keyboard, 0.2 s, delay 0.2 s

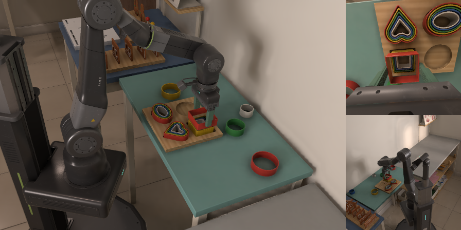R 135 807 982, 0 100 0, -41 0 91, 77. Base. Camera 877, 3 64 77, 100 -4 0

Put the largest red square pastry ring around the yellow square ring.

> f8 s1 x8
